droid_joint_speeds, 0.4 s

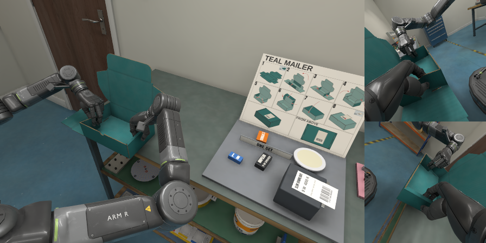R joints 71 37 -55 84 96 -78 -47, 534 -124 850, 0 5 -100, 7 100 5, 3, tips 15 40 122, 24 57 125, 3 58 125, -10 43 56, -21 42 51. L joints 63 29 -43 71 106 -89 -58, 515 107 839, -23 -29 -93, 2 95 -31, 0, tips 15 -44 122, 23 -54 126, 6 -57 126, -10 -43 56, -22 -42 51. Torso joints 205. Base. Camera 82 -540 1441, 67 36 -65, 49 -87 3

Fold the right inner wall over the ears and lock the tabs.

[0.02, -0.04, -0.07, -0.01, -0.10, -0.02, 0.06, 1.00, -0.011, -0.046, 0.031, 0.005, 0.031, 0.018, 0.002, 0.024, 0.013, 0.000, 0.000, 0.000, 0.000, 0.000, 0.000, 0.00, 0.00, 0.00, -0.01, 0.00, 0.00, 0.00, 1.00, -0.007, 0.044, 0.034, 0.007, -0.024, 0.013, 0.002, -0.024, 0.017, 0.000, 0.000, 0.000, 0.000, 0.000, 0.000, 0.000, 0.000, 0.000, 0.000]
